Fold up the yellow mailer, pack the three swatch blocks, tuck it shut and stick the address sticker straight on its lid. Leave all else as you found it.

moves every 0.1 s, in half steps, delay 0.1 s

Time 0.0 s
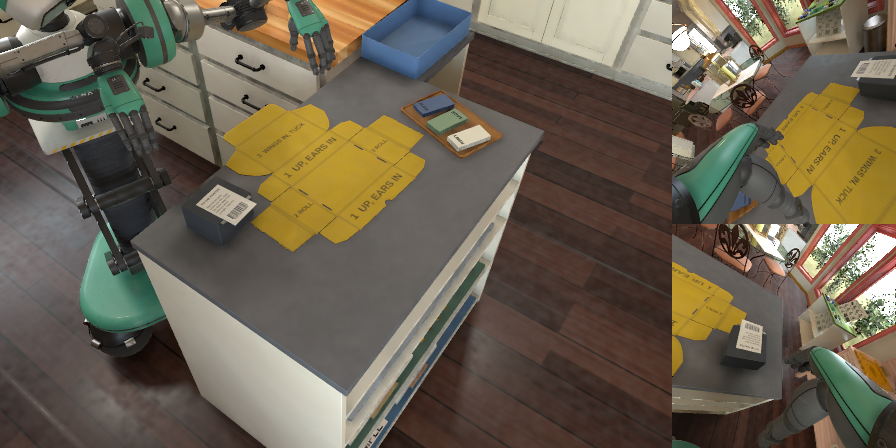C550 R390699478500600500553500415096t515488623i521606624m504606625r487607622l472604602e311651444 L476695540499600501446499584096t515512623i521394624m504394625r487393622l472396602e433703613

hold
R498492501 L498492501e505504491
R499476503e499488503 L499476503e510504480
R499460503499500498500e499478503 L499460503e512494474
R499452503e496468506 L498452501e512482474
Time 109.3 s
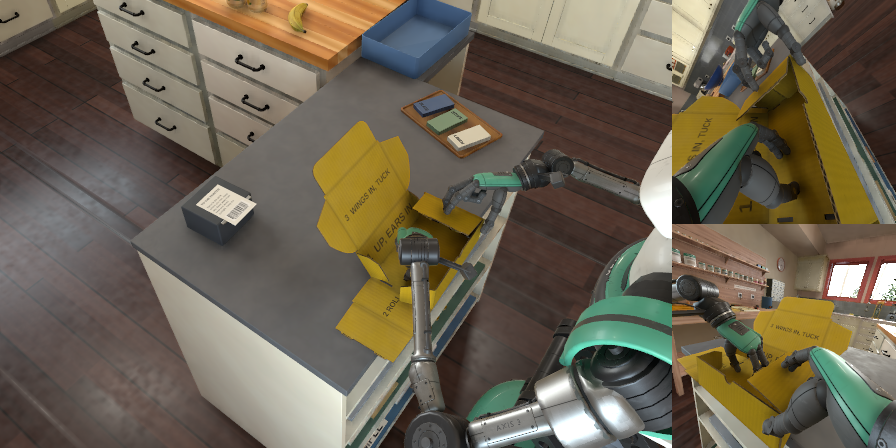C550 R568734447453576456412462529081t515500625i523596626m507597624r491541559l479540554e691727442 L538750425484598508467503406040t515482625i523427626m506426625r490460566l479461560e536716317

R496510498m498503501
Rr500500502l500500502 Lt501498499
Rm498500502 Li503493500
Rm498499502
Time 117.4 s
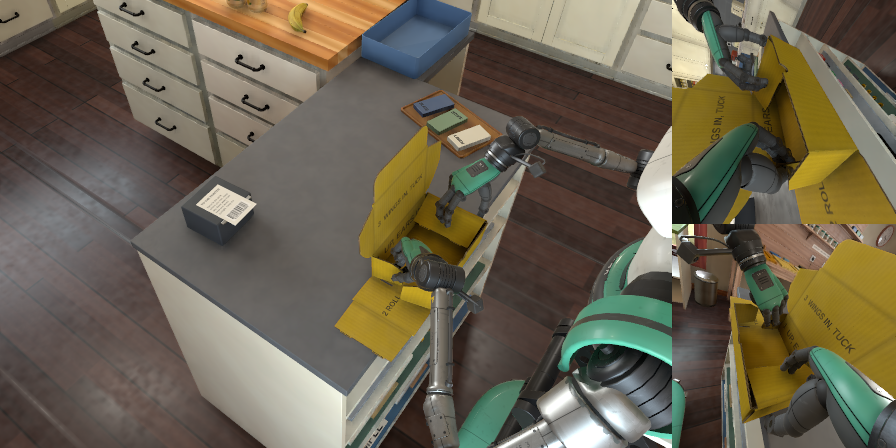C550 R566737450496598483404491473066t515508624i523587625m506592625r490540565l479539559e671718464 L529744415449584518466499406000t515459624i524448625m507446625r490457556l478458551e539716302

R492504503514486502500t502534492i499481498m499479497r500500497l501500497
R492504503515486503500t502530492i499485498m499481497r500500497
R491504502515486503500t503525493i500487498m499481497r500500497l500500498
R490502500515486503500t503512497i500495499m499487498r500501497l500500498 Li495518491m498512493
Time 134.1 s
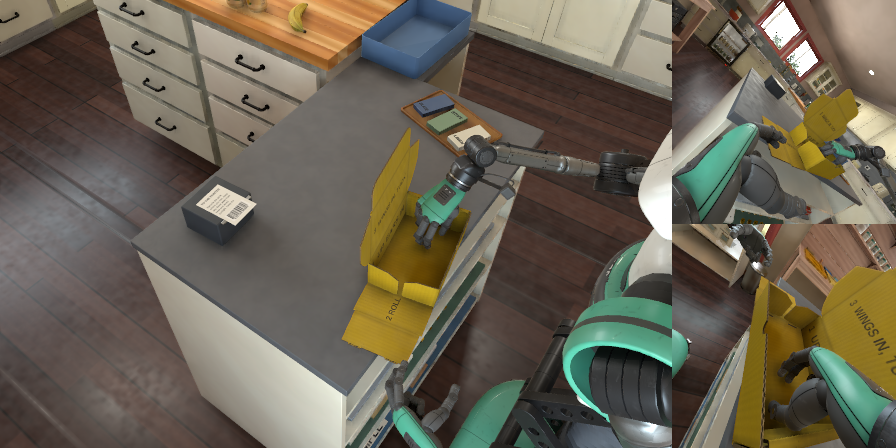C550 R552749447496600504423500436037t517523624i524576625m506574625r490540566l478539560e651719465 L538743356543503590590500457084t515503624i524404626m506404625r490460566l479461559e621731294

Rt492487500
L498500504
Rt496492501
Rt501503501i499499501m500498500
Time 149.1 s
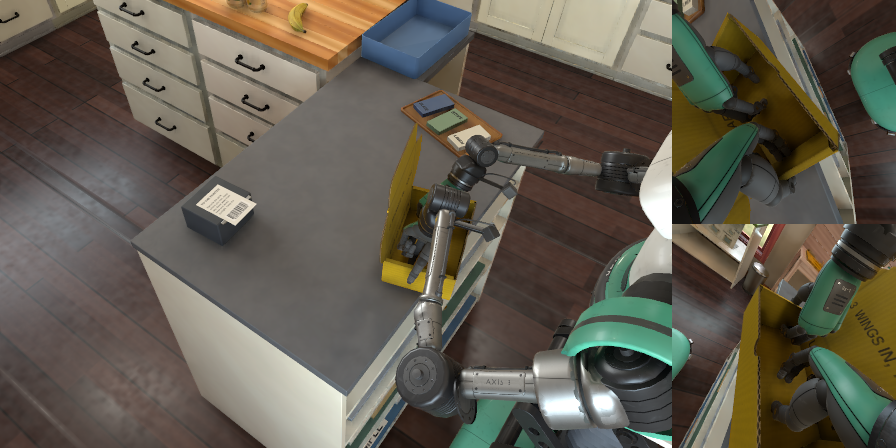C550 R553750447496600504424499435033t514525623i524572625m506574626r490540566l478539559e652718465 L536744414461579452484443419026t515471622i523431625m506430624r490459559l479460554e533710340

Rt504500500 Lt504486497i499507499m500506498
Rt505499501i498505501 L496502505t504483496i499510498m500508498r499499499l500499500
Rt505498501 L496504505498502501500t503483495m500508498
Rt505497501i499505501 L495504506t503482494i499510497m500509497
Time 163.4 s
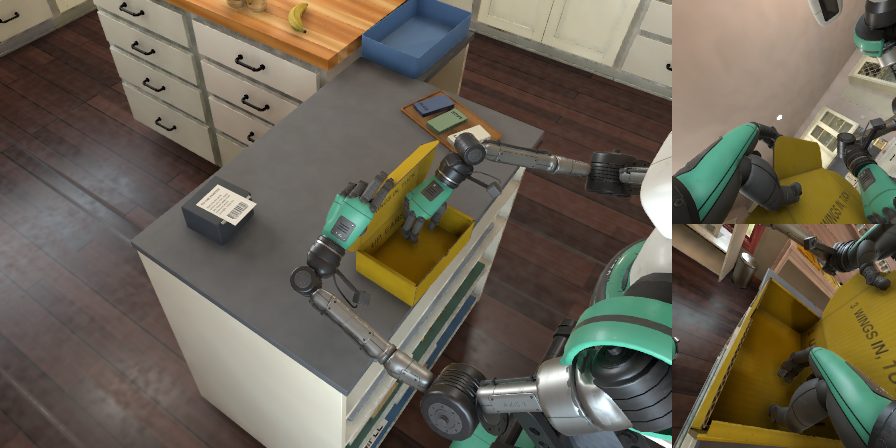C550 R545749451496600505419500441040t515519624i524575625m506574626r490540566l478539559e646718464 L517698430545517588464593500052t516484624i523418625m506417625r490460566l478461559e544723338

Ri501508501 L500526497512494526500t488510499
L498530497508490524500t489512499
L498532497504486522500t490514499
L496532498499486516500t492515499e508514471
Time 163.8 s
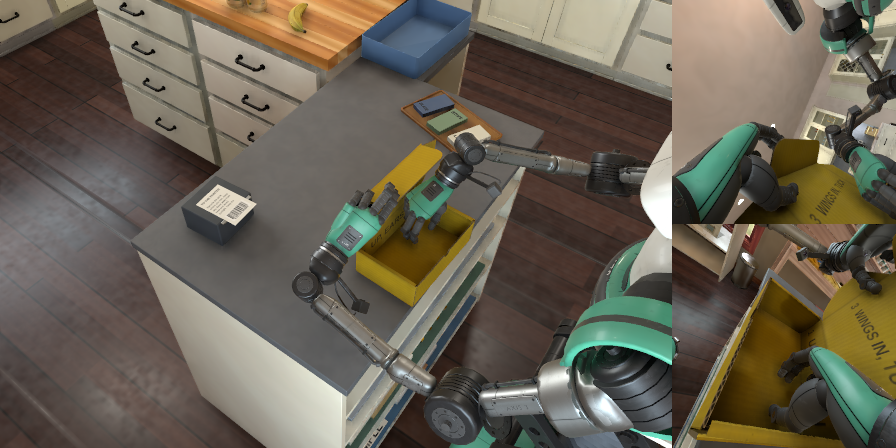C550 R545749451496600505419500441040t515519624i524575625m506574626r490540566l478539559e646718464 L518702429536517592447585505051t512483624i523418625m506417625r490460566l478461559e546724336

L494534499497484510500t494515499
L494528499490478507500
L496518498485472507500t497513499
Rt499494501 L498514497485468507500t503500501i500503500m500502500
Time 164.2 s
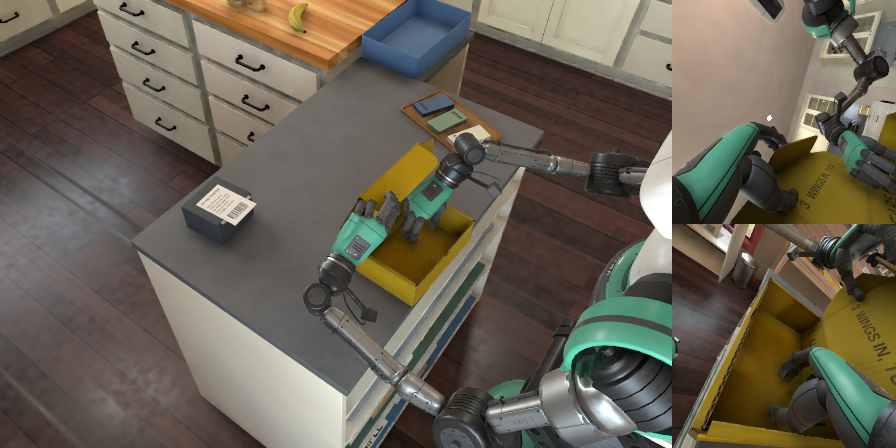C550 R545749451496600505419500441040t515519624i524575625m506574626r490540566l478539559e646718464 L517707427521522595441581494058t510490624i524417625m506417625r490460566l478461559e549729330

Ri501508501 L498512497484468505500t505486500i499507500m500506499r500500498l501500498
L499510498485474497500t506472497i499514499m500512498r500500497
L500510500485478487500t504471494i499516498m500512497r500500497l501499497
Rt499493501i501507501 L500510500485480481500t501511501i500499500m500495501r500500502l500500502
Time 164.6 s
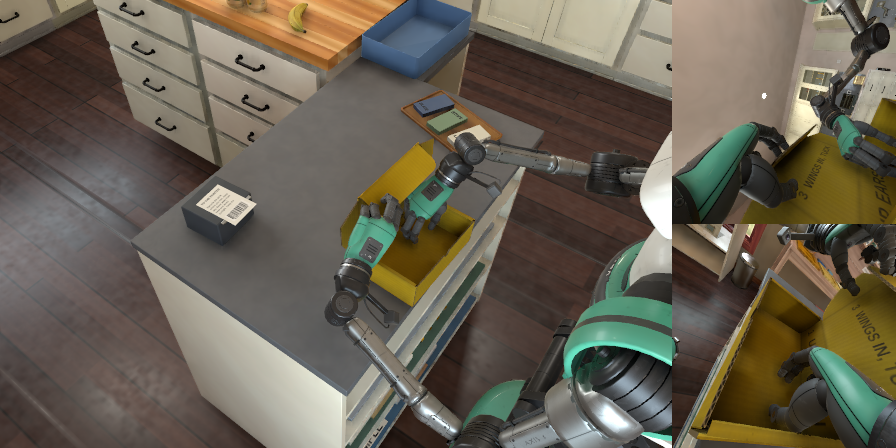C550 R545749451496600505419500441040t515520624i524575625m506574626r490540566l478539559e646718464 L517709426501533594444579473035t515473623i524422625m506424624r490460564l479461557e555733320

L500510500485480481500i500493501m500491502r500500502l500500502
L498512501485480481500i500491501m500489502r500500502e507498460
L501512502485480481500i500495500r500500501l500500501e502494460
L501512504487482483500
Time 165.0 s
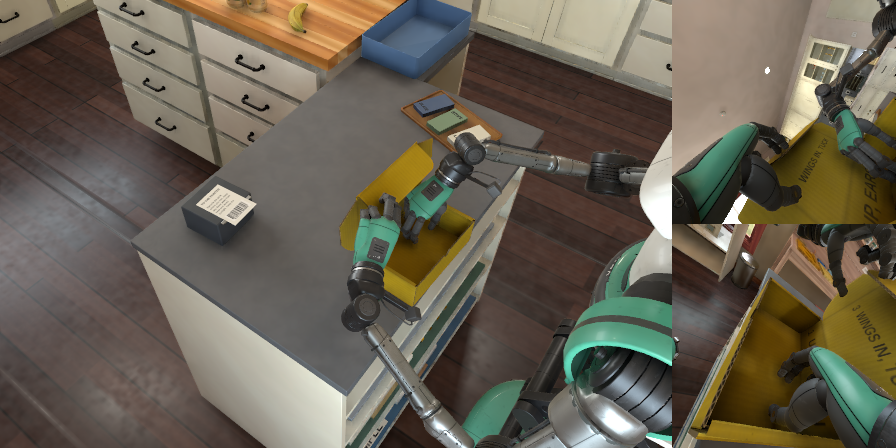C550 R545749451496600505419500441040t515520624i524575626m506574626r490540566l478539559e646718464 L518710425492543590460581458057t515488625i523416626m506415626r490460565l479461559e557733312

Ri500506501 L500512507487482487500i501500500
L499514508487480487500i501502500m500502500
L499514511487480487500m500504500
L497514510487480487500i500503500m500507500
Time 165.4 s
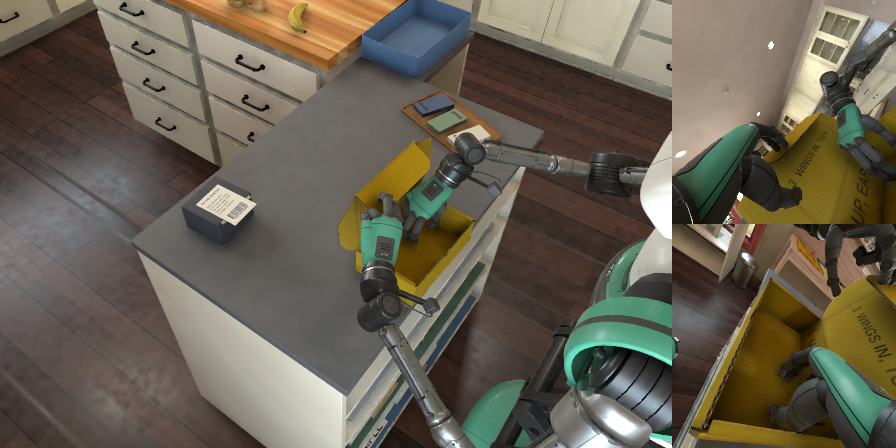C550 R545749451496600505419500441040t515520624i524575626m506574626r490540566l478539559e646718464 L518712425484551584475581446062t515489625i524415625m506410626r490460566l479461560e557732305

Rt499492501 L497512510489480486500m500509500
Rt499492500 L497512510489482486500m500511499
Ri501505500 L496512511490482487500m500513499
L487514513493488490500m500513499
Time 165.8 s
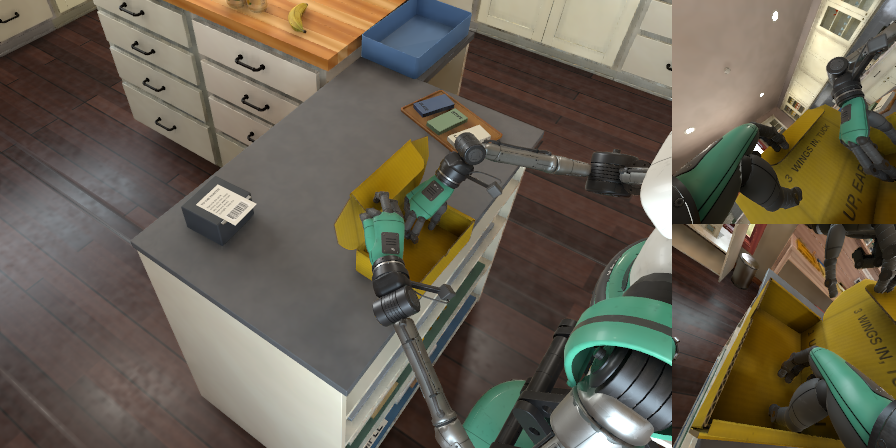C550 R545749451496600505419499441040t515519624i523575626m506574626r490540566l478539559e646718464 L518713426478558578490578439060t515489625i524417625m506412626r490460566l479461560e556730301

L484516515m500511499
L481518517
L483516513m499506499
R505532506 L500504500
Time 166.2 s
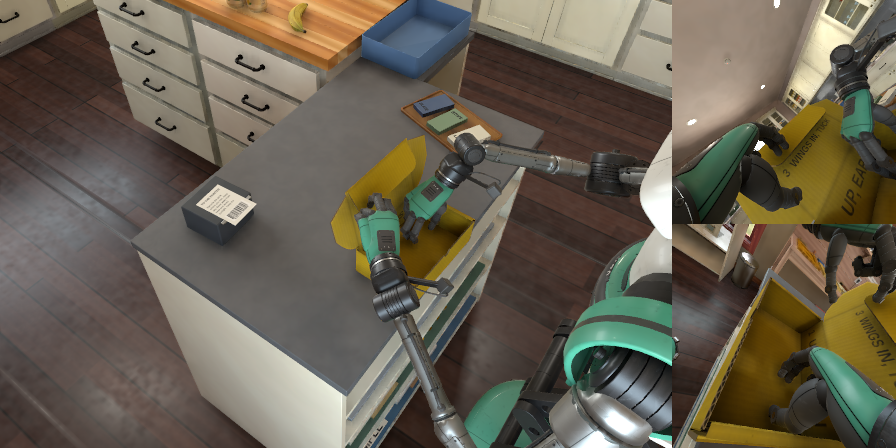C550 R545749451496600506419500441041t515519624i524575625m506574626r490540566l478539559e646718464 L515715428477560576494577437055t515489625i524417625m507421625r490460566l479461560e556731304

L517492487m499503499
Rt499494501 L519486485496506498500m499501500
L511486489493510498500
Ri501505501 L507482492492512496500m500499501
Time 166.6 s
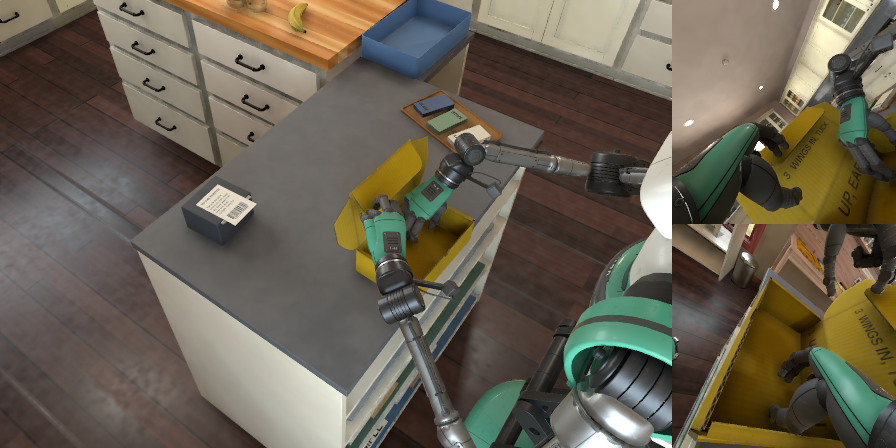C550 R545749451496600506419500441040t515519624i524575625m506574626r490540566l478539559e646718464 L519713425479562576493576436054t515489625i524417625m506422624r490460566l479461560e556730301

Rt500494501 L505480494492512496500m500498501
L505476496490512497500m500497501
Rt499495501i501505502 L502474499490512497500m500497500
L497472502492512499500m501497500
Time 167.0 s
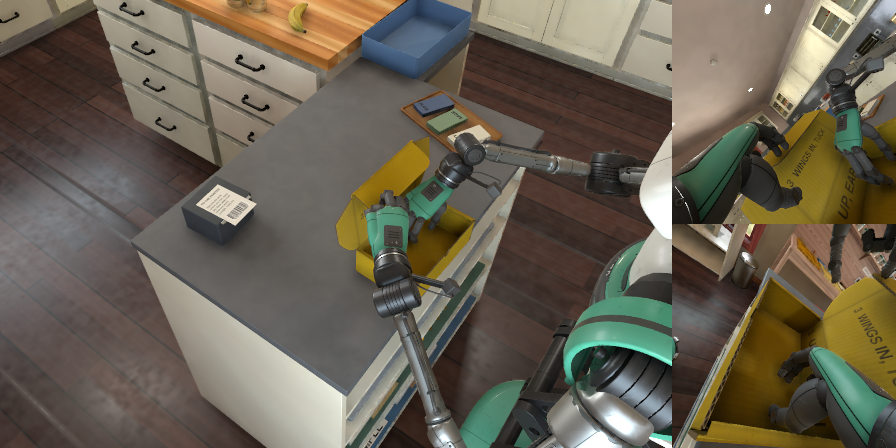C550 R545749451496600506419500441040t515519624i524575625m506574626r490540566l478539559e646718464 L521708422487567573488572432056t515489625i524417625m506420625r490460566l479461560e551726300

L494472502492512499500
Rt499495501i500505501 L492474506493512498500
L490474507494510499500i500501500
L487476510
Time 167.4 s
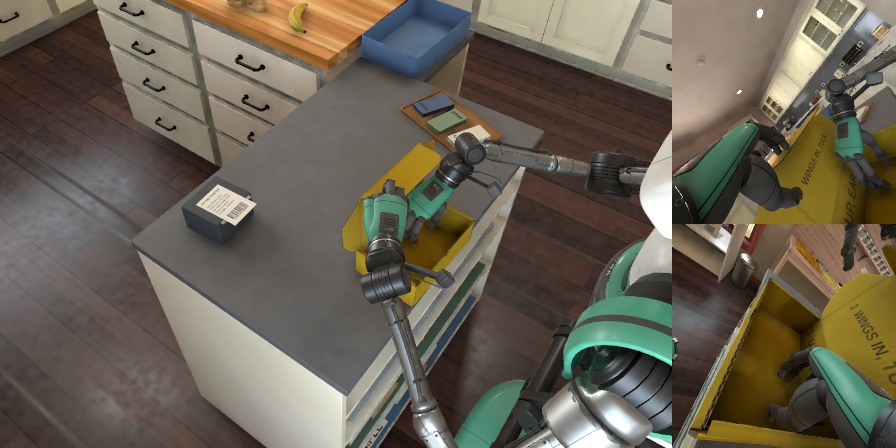C550 R545749451495600505419499441040t515519625i524574626m506574626r490540566l478539559e646718464 L521702422494571571482569430057t515489625i524417625m507418625r490460566l479461560e544722302

Ri500505500 L484478505
L462482474
Ri500504500 L439488441500500497500
Rt499494500 L433494433499498488500
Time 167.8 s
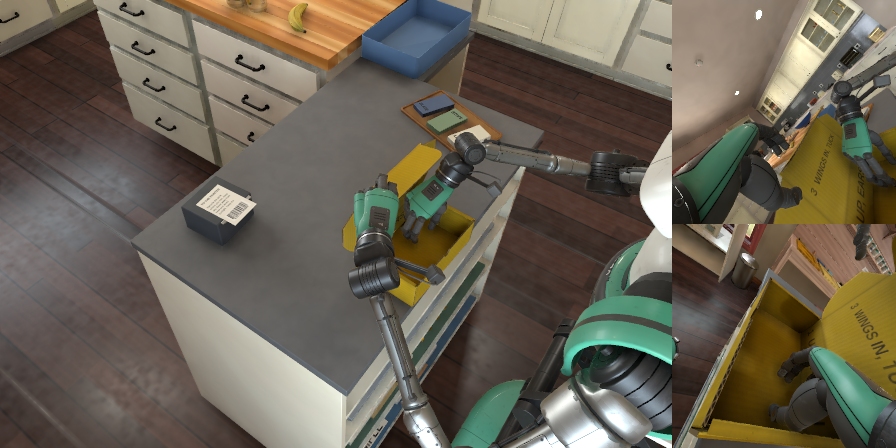C550 R545749451496600505419500441040t515520625i524575626m506574626r490540566l478539559e646718464 L515697418494571570481568429056t515489625i524418625m507418625r490460566l479461560e541719303

L439498444497498482500
L461502469
hold
Rt500495501i501504501 L496502505499500498500
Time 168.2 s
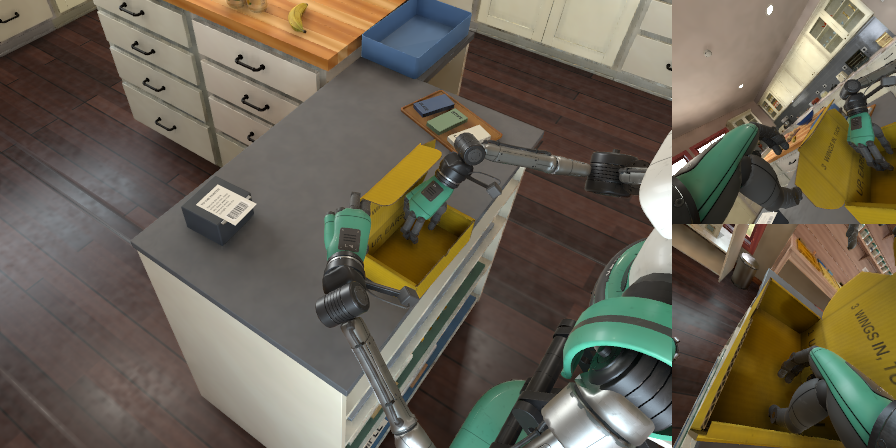C550 R545749451496600505419500441040t515519624i524574625m506574626r490540566l478539559e646718464 L505696408499572569488569428056t515489625i524418625m507418625r490460566l479461560e541716297

hold
L494502505498500497500t500498500i500503500m500503500
Rt500495501 L483508501496498485500t500496500i500505500m500505500
L472514496495496471500
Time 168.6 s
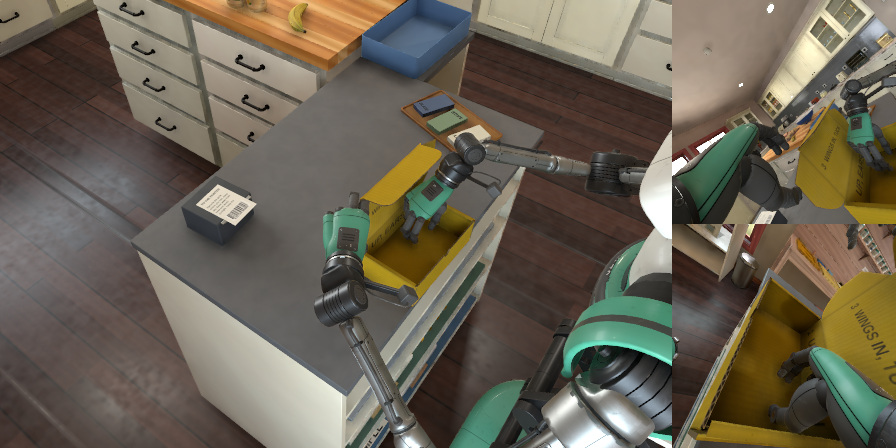C550 R545749451496600505419500441040t515519624i524575625m506574626r490540566l478539559e646718464 L505696408501573569489568428054t515488625i524420625m507419625r490460566l479461560e541716298

L470516500495496464500t500500499i500501500m499500500
L472518504492496463500t500492499i499504500m499504500r500500499l500500499
L476518508492496463500t500498500i500501500m500501500r499500500l501500500
L477518510495496464500t500494500i500503500m500504500
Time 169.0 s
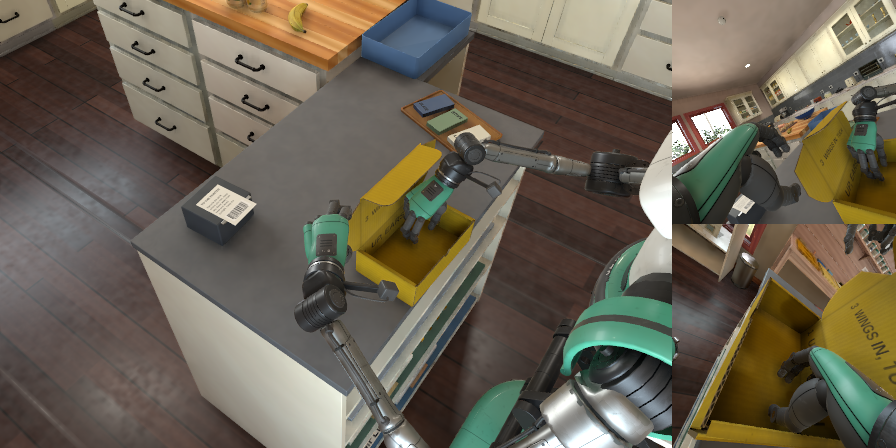C550 R545749451496600505419500441040t515519624i524575625m506574626r490540566l478539559e646718464 L500700407519573565509565424044t515483624i524424625m506423625r490460566l479461559e539715300

Rt499495500i500503500 L479520509495496464500t500502500i500498500m500499500r500500501l500500501
L479520509492496463500
L477520510492496463500i500498500
Rt500496501i500503501 L479518511493496465500
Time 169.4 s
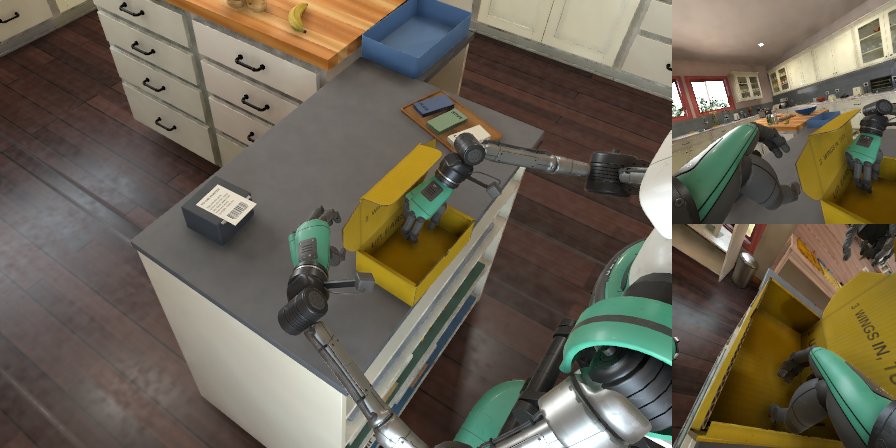C550 R545749451496600506419500441041t515519624i524575625m506574626r490540566l478539559e646718464 L496703408537569563529556422045t515483624i524423625m506423625r490460566l479461560e537715303

L481520512493496465500
Rt500497501 L480520510493496465500
L479522509492496463500
Ri500502501 L480520510494496462500
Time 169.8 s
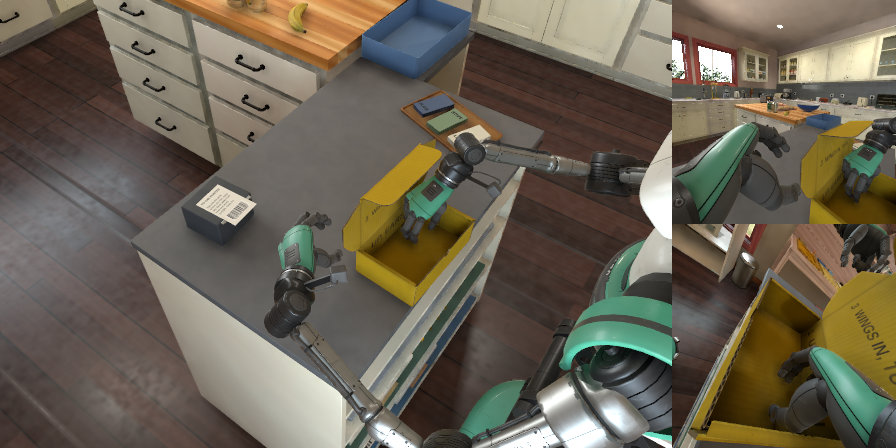C550 R545749451496600505419500441040t515519624i524575625m506574626r490540566l478539559e646718464 L493707409553560561544542421046t515484624i524423625m506423625r490460567l479461560e536714307

L480522510495496464500
L480522510493496465500
L480522510493496465500
Rt500497501 L480524513493496465500
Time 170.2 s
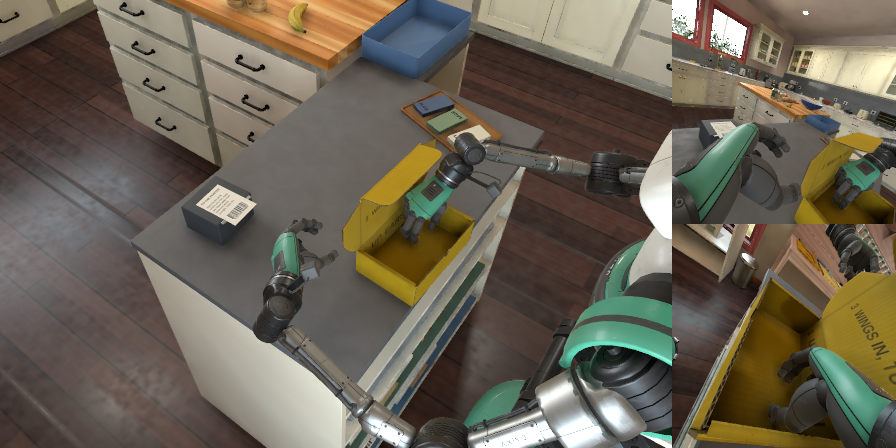C550 R545749451496600505419500441040t515519624i524574626m506574626r490540566l478539559e646718464 L490711411566546560556524421046t515484624i524423625m506423625r490460567l479461560e534713311

L479530519492496463500
L480534526493496465500
L483542541494496476500
L493546553497498490500
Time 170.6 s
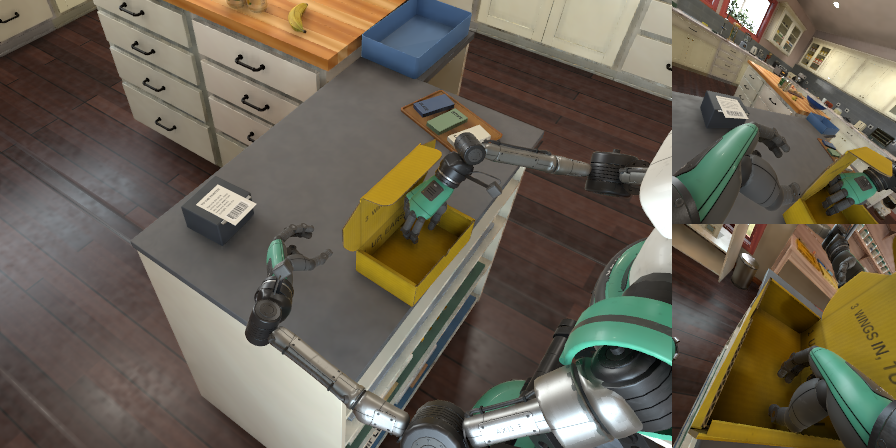C550 R545749451496600505419500441040t515519624i524575626m506574626r490540566l478539559e646718464 L486716415574530560562504422046t515484624i524423625m506423625r490460567l479461560e533713318

Rt500497500 L520532563499500496500
L542514561
L533504540
Ri500502500
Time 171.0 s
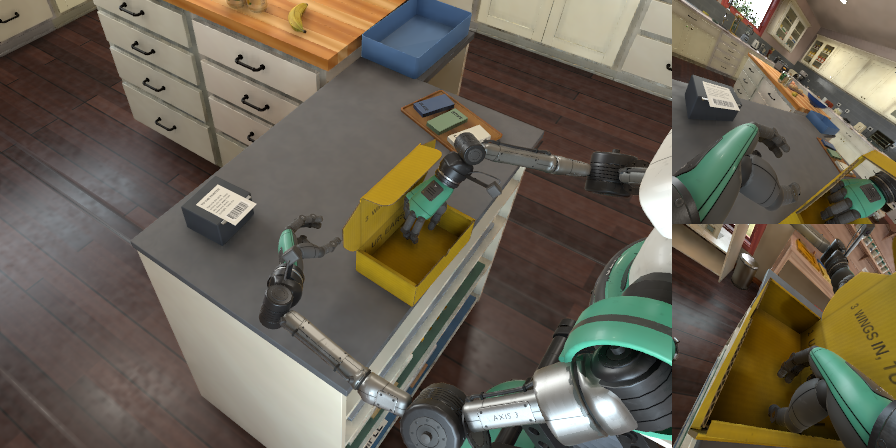C550 R545749451495600505419499441040t515519624i524574626m506574626r490540566l478539559e646718464 L492721426575528560562502421046t515484624i524423625m506423625r490460567l479461560e534715326

hold
hold
hold
Rt500498501
R505538506 L508504494500496500500e503506475
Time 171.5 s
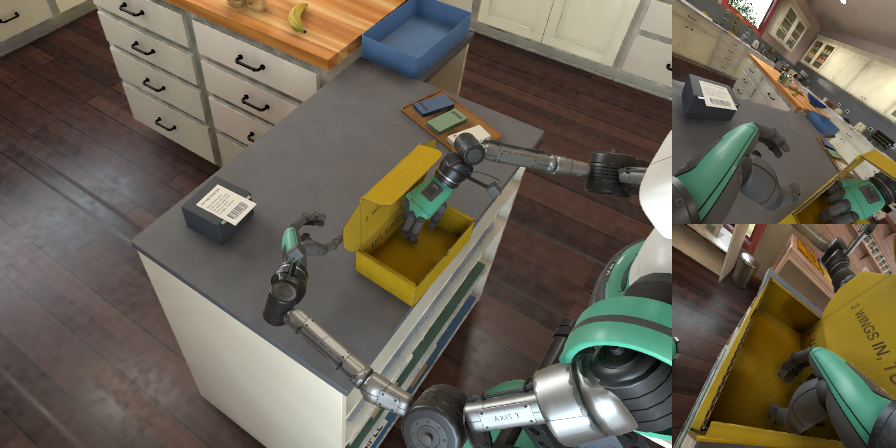C550 R545749451496600505419500441040t515519624i524575625m506574626r490540566l478539559e646718464 L492721427575528560562502422046t515484624i524423625m506423625r490460567l479461560e535715326

R505546506t500498501 L526504478500492500500
R505550506i500501501 L540504469499490498500
Rt500499501 L544502476499488498500
R505550506 L545500490500486500500t500498500i500502500m500501500r500500499l500500499
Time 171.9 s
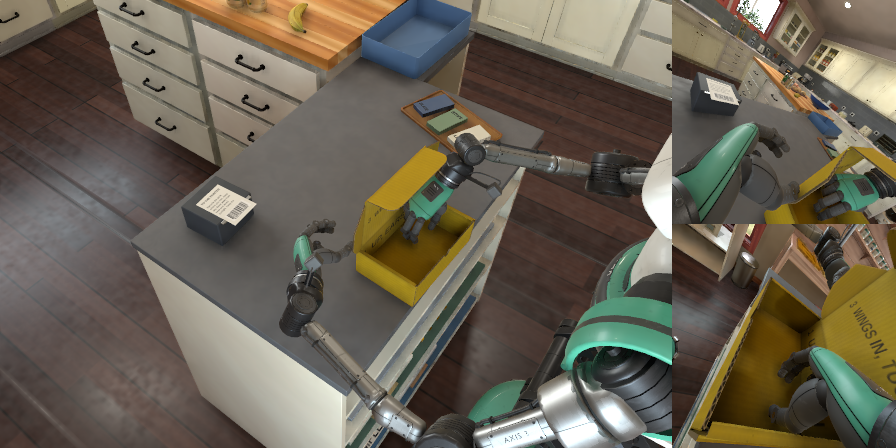C550 R545749451495600506419500441040t515519624i524574625m506574626r490540566l479539559e646718464 L499721421571529565567502426043t515481624i524423625m506423625r490460567l479461560e538719315

L548496506502486499500t501502501
L546494517500488497500t502500501i500505500m500505500
L539494528499492498500t503494499i500504499m500504499
Rt501500501l501500500 L528494534500496500500t503484497i499508499m500508498r500500497l501499498
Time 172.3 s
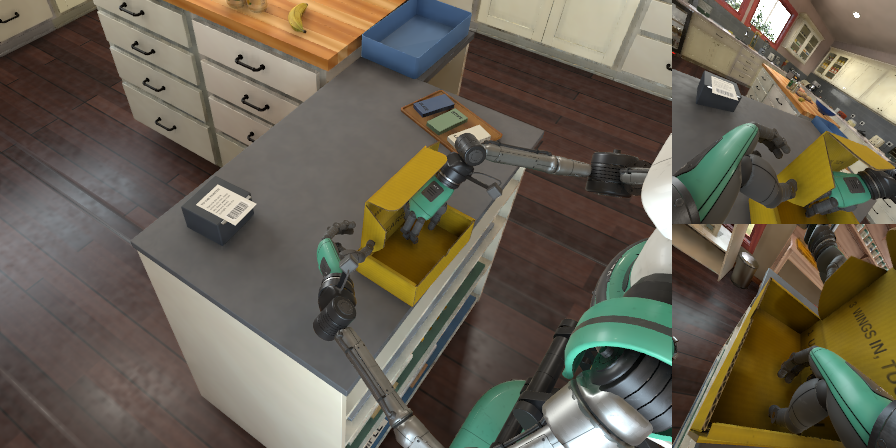C550 R545749451495600506419500441040t515519624i524574625m506574626r490540566l479539559e646718464 L510720422564528571574502433036t513477624i524426625m506426625r490460566l478461559e544722304

L518494537t504473492i499514497m500513496
L511496534t504475492i499514497m500513496r500500497l501499497
L506500528499500498500t504478491i499513496m500511496r500500497
Rt501501501 L506502524t503483492i499513496m500511496r500500497l500500498
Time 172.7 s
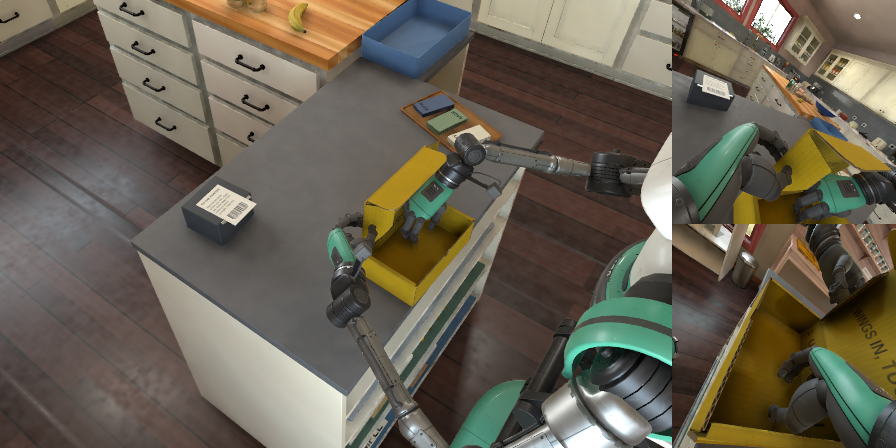C550 R545749451495600506419500441041t515518624i524574625m506574626r490540566l479539559e646718464 L513718427563528572575503434007t515458619i523436623m506436622r490460562l479460556e544722305

Rl499500500 L506502524t503483493i499512497m499511498r500500497l500500498
L504502522t503483493i499511498r500500497l500500498
Ri501503501 L503502520t503482492i499510498m500509499l500499498
Rt502503500 L502502519t504480490i498511497m500511497r500499498l500499498
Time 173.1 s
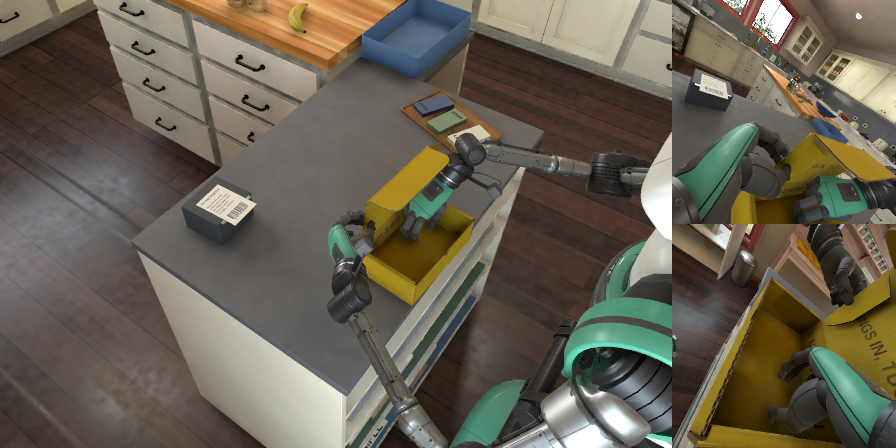C550 R545749451495600507419500441041t514517625i523573625m506574626r490540566l478539559e646718464 L514718429563528573575503434000t515456620i523442623m505441621r490460559l479460554e543722307

L502504519t504478489i498512496l500499498
Rt502505500i502506501 L501504517m499511496r500499499
Rl501500501 Lt504477488r500499499
Rt503507500i502507501 L501504514
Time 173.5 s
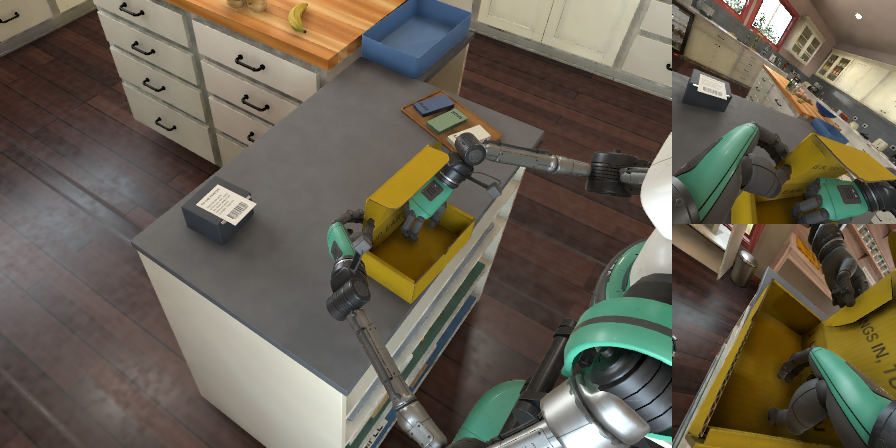C550 R545749451495600507419500441043t514515625i523572625m506574626r490540566l478539559e646718464 L513718430563528573575503434000t515457620i522443623m505442622r490459557l478458552e543722308

Rt503508500l501500500
Rt503509500 Lr499499499
Rt504509500
Rt504510499
Rt504511499
Lt502488495i500506498m500506498
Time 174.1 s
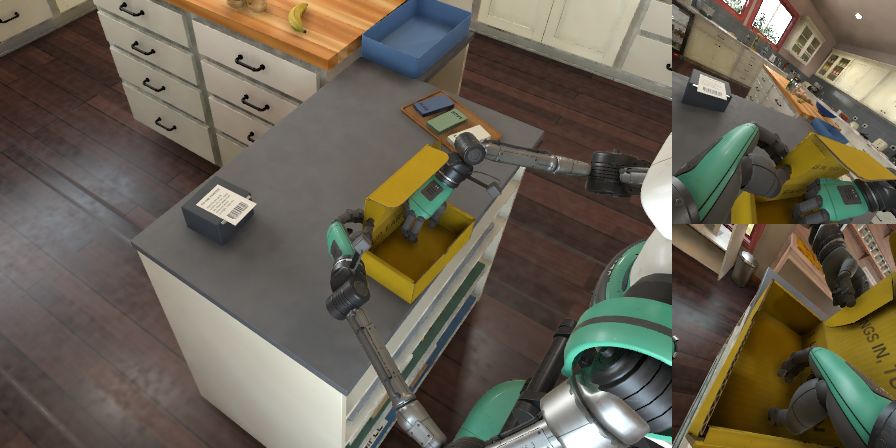C550 R545749451495600506419500441044t514516624i524575625m506574626r490540566l479539560e646718464 L513718430563528573575503434000t514457620i522443623m505442622r490458556l478458551e543722309

Rt504512499 L506504511t500501500i500501500m500501500
L506504508i500499500m500499500
Rt505513499 L508504507t500501500i500498500m500498500
Rt505514499i500502502l499500500 L505504506t501501500i500498500m500498500
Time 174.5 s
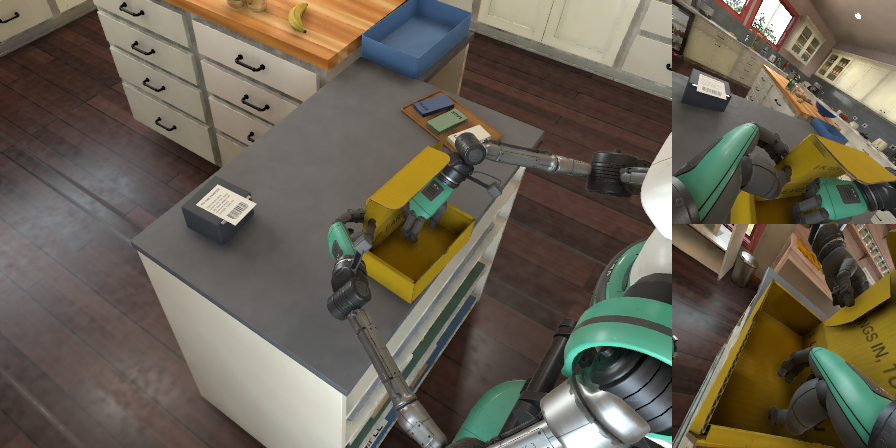C550 R545749451495600506419500441044t514516624i524576625m506574626r490540566l479539560e646718464 L514718430563528573575503434003t514459621i522441624m505440623r490458556l478458551e543722308

L504506505t501501500
Rt505515499 L501506502t501510501i500494500m500495500r500501502l500500501
Rt506515499 L499506498t502515503i500491501m501492502r500501504l501502503
Ri501501501l501500500 L495506496t502517503i501490501m501491502l500501503
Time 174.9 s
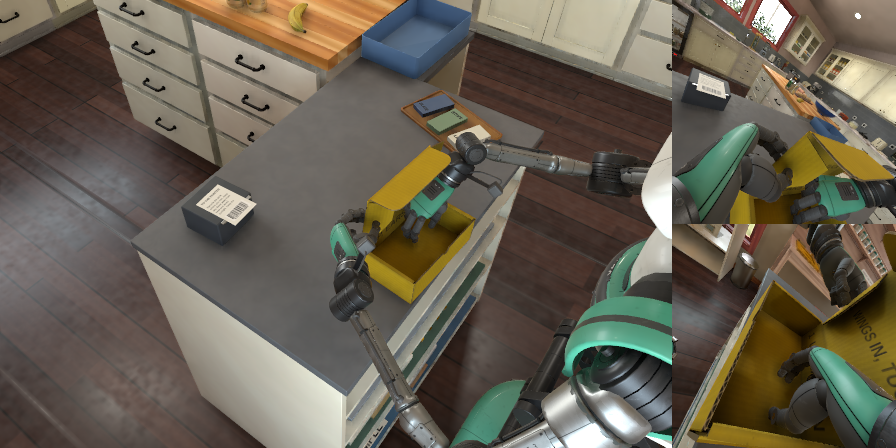C550 R545749452494600506419499441043t514517625i524576626m506574626r490540566l478539560e647718464 L515718429563528572575503434015t514465622i523435624m505434623r490459557l478458552e543722307

R503552500t506515498i500501500 L491504495t502514502i501493501m502492502r500501506l501502505
Rt506515498i500499500 L484506489t501513501i501495500m501492501
L477510480t501510500i500499500m500498500r500500504l501501504
Rt506515498i500498500 L473512475t499503500i500498500m500498500r500500502l500500502
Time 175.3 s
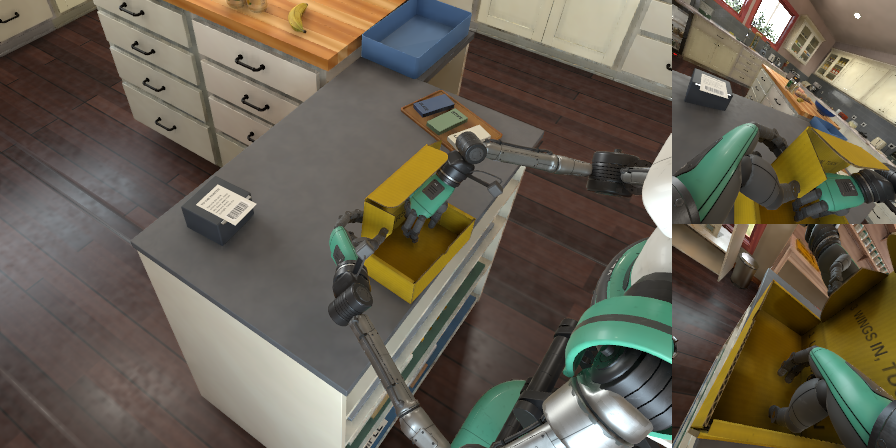C550 R545749452495600506419499441042t514518625i524577626m506574626r490540566l479539560e646718464 L514718427563528572575503434044t516483624i524426625m507424625r490460564l479461557e544722306

Ri500497500 L471512479t499498500i500499500m500501500r500500502
L473510488500502500500t499496500l500500501
Rt507516498i499496500
Rt507516497i499496499
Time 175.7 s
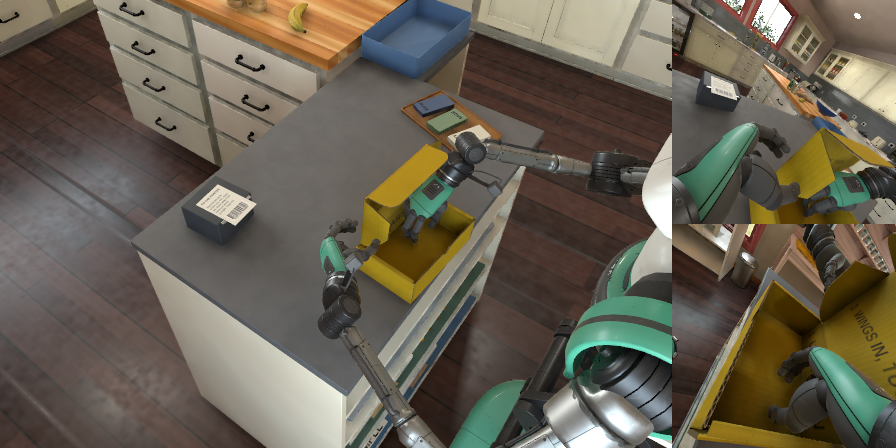C550 R545749452495600506419499441043t514518625i524577626m506574626r490540566l479539560e646718464 L510720422564528572574503433043t515483624i524425625m507424625r490460566l478461559e544722304

Ri499495499
Rt507517497
Ri499494500
Ri499494500 L492504503
Ri499493500 L490506503
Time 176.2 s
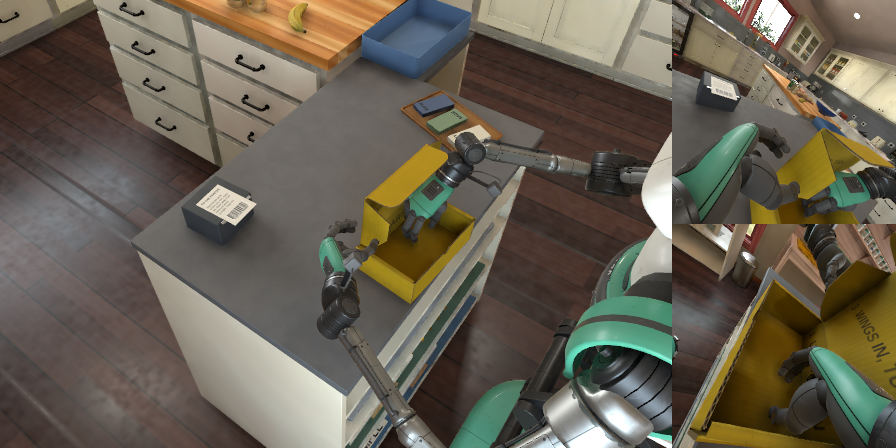C550 R545749452495600506419500441043t514517624i524577625m506574626r490540566l479539560e646718464 L510720422564528572574503433043t515482624i524425625m507424625r490460566l478461560e544722304

Rt508518498
Rt508519497i499492500
Ri499492500 L494504505499500498500
Rt508519497i499491500
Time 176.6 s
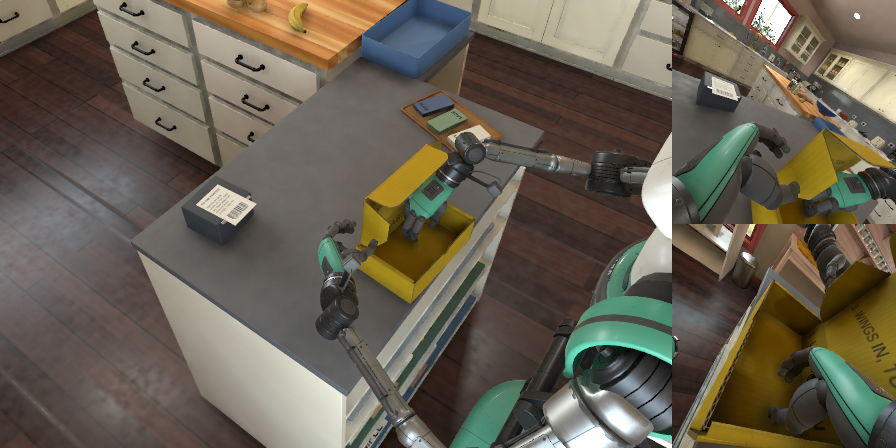C550 R545749452495600506419500441042t514518624i524577625m506574626r490540566l479539560e646718464 L509720422564528572574503433043t515482624i524425625m507424625r490460566l478461560e544722304

hold
Re507526477
Rt504506499e502540460 L495504504
Rt501499501e497544454
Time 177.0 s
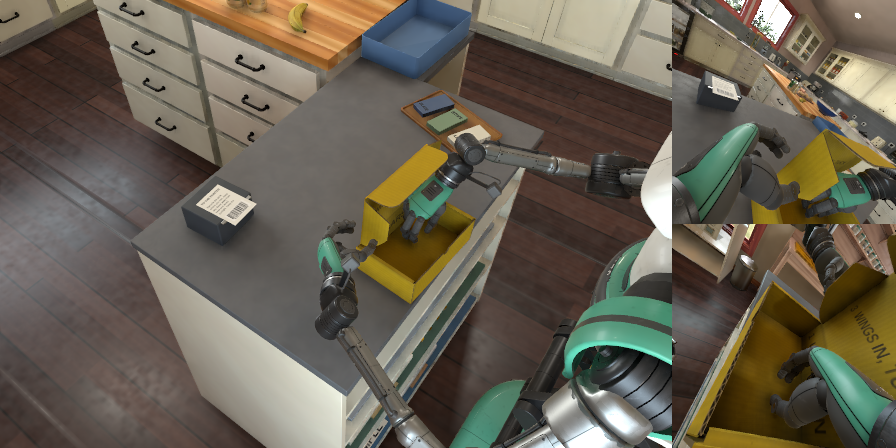C550 R544750451493600504420497441025t520533622i523572625m506574626r490540566l479539560e646720463 L509720422564528572574502433043t515482624i524425625m507424625r490460566l478461560e544722304

R508548507t499495502i500497501e493542452
Rt498492503e498528464 Le496496495
Rt497489503i500498501
Rt496486503
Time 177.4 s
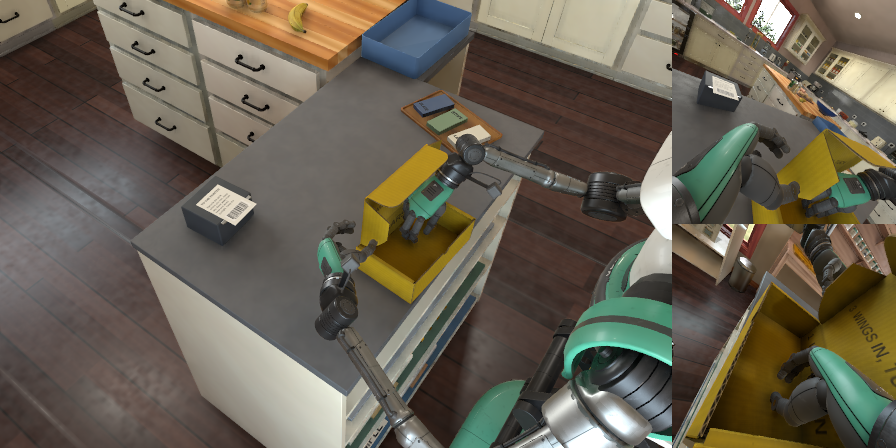C550 R544750451493600503420496441023t521534622i523572625m506574626r490540566l479539560e644726455 L509720422564528572574502433043t515482624i524425625m507424625r490460566l478461560e544722304

Rt495483503i500499501
Rt495481503i501500501
Rt494478503i501501501
Rt493476503i501503501
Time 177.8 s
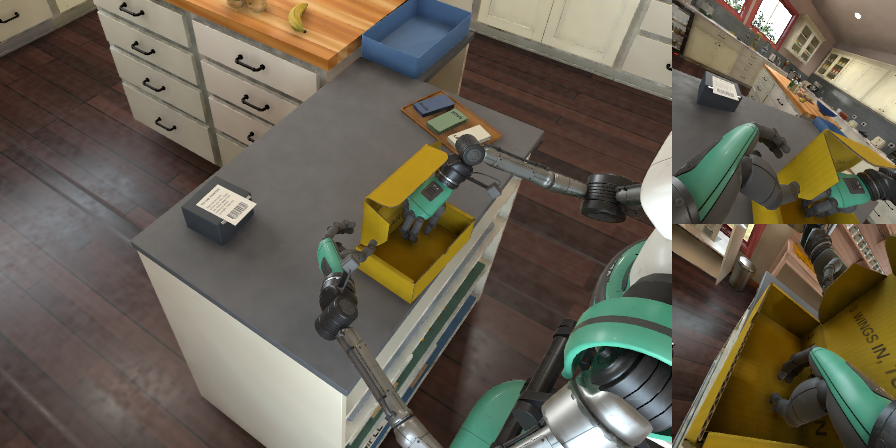C550 R544750450493600503419496441024t520533622i523570625m506574626r490540566l479539560e644726455 L509720422564528572574502433043t515482624i524425625m507424625r490460566l478461560e544722304

Rt492473502i501504501
R510542510t491471502i501505501 L494502489500502503500t500506500i500494500m500494500
R512528509t490470502i502505501 L488502459499504511500i500493500m500493500
R510516507t491471501i502506501 L490502447496508521500
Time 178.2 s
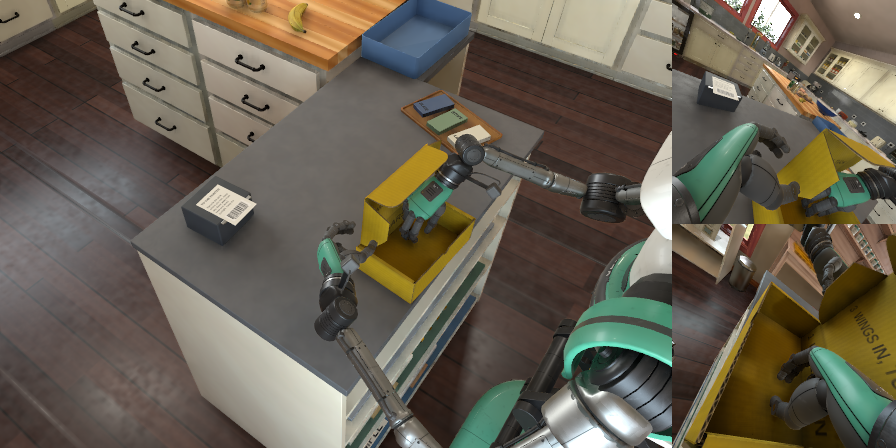C550 R544750450494600504419497441030t518528623i523571625m506574626r490540566l479539560e643726455 L508720420564529571574503433045t515483624i524423625m507423625r490460566l478461560e544721303

R506502505t494475500 L500502464494512528500
R509476495502506503500t498483498i501509500m500503500 L509500483494514532500t500501500
R520436477506518511500t504508501i500508500 L514498489496514534500
R534412469509526515500t506516501i499502500 L519498488494514535500
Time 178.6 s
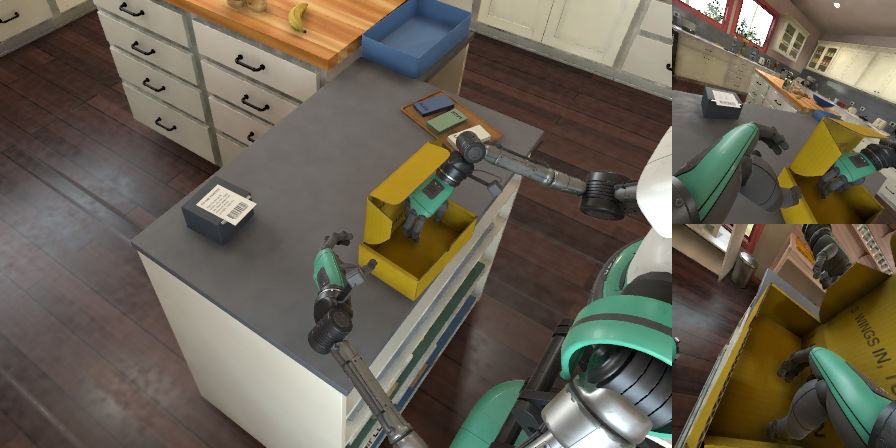C550 R546747451496600506418500443063t509498624i525577626m506575626r490540566l479539560e644726456 L508721412562543565567514427055t515488624i524418625m507418625r490460566l478461560e544719297

R540408474509526518500t505517501i499498500 L519498488494512535500
R548426501504522522500i499497500e554506498 L517500489496512534500
R559452543500512526500e585506495 L517502492496514534500
R566472573496504528500i500499500e605502492 L518502494494514535500
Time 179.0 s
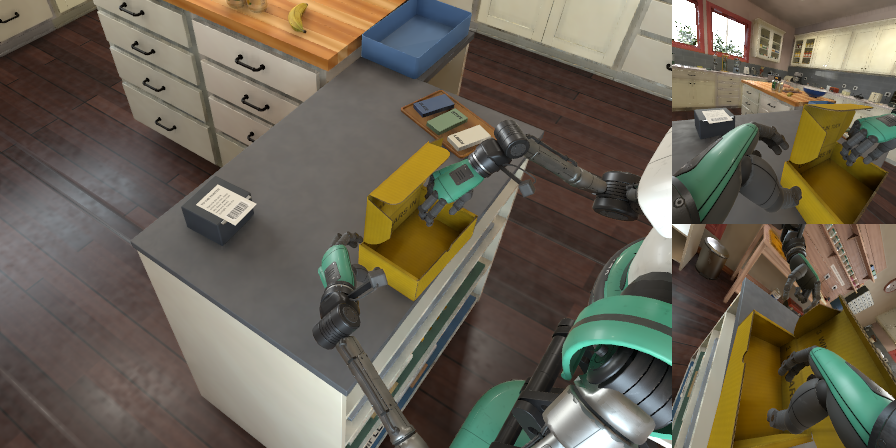C550 R554729447483598513410490458048t515515625i524579626m506577626r490540566l479539560e654727456 L511721409554561558554528420056t515488624i524418625m507418625r490460566l478461560e543717294

R569480583495502529500e606498484 L518500494494512535500
R566484583494502528500e590500473 L518500491496512534500
R561484582490502526500e566502467 L517500489496514534500
R545486574483506521500 L517500489496514534500
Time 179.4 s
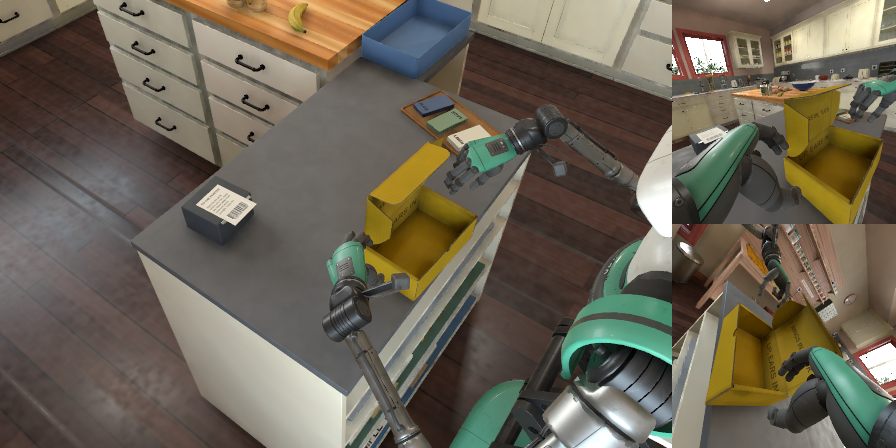C550 R568723463462592510413468461046t515516625i524578626m506577626r490540566l479539560e676727452 L515722407541576550537537415056t515488624i524418625m507418625r490460566l478461560e543715291

R522490561474508512500 L518502491494514535500
R504492548467508503500 L518502491493512533500
R494494538464508500500 L518502491494512532500
R489494531465508497500 L518502491496514534500
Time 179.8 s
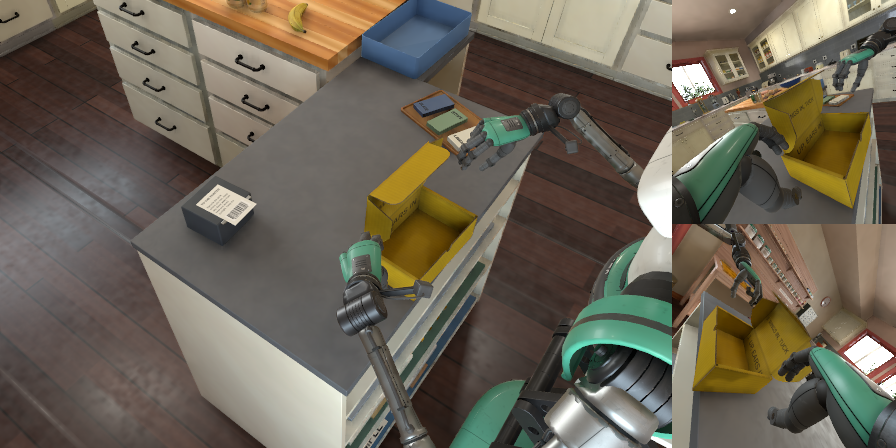C550 R573720476453588496416453473046t515516625i524578626m506577626r490540566l479539560e678728450 L518722405525587544518540410056t515488624i524418625m507418625r490460566l478461560e542712288

R487494525465508497500 L518502491496514534500
R484494522466508496500 L518500491494512535500
R483496521466508496500 L521502491494512535500
R482496519466508496500 L522502493493514533500
